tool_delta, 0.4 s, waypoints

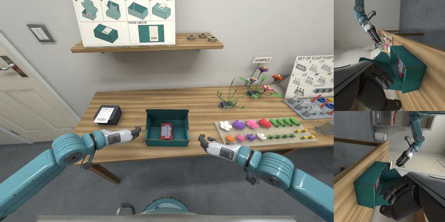R 175 445 236, -9 57 82, -99 -15 0, 13, tips 15 33 125, 21 61 125, 4 61 125. L -166 440 274, 4 65 76, -99 10 -3, 37, tips 15 -21 124, 21 -73 126, 4 -73 125. Base. Head 0 48. Camera 585, 0 74 67, 100 0 0

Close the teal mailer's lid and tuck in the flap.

R502498495497515498487t500508500i500491500m500492500 L452494533493533503512t500506500i499494500m500494500 B500500500 E500499
